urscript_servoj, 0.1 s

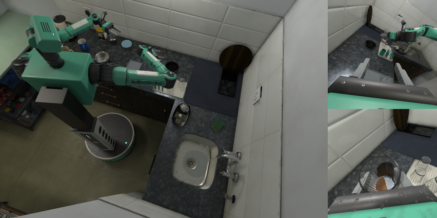R joints 26 74 -43 120 15 -95 -78, 518 -554 1090, 40 -72 -57, -87 -49 0, 67. L joints 71 6 -71 58 -49 65 -58, 650 -173 1176, -31 -89 -34, -93 22 30, 69. Torso joints 804. Base. Camera -535 -599 2223, 43 -1 -91, 6 -100 4
servoj([0.4549, 1.2877, -0.7579, 2.0953, 0.2574, -1.6662, -1.3591]) # right
rq_move(99) # right
servoj([1.2332, 0.1065, -1.2399, 1.0141, -0.8598, 1.1287, -1.0092]) # left
rq_move(96) # left
set_torso([0.804])
set_base([0.000, 0.000, 0.0000])

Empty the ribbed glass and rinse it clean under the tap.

servoj([0.4536, 1.2903, -0.7571, 2.0976, 0.2585, -1.6652, -1.3575]) # right
rq_move(122) # right
servoj([1.2334, 0.1073, -1.2406, 1.0172, -0.8605, 1.1272, -1.0076]) # left
set_base([0.003, -0.015, -0.0741])
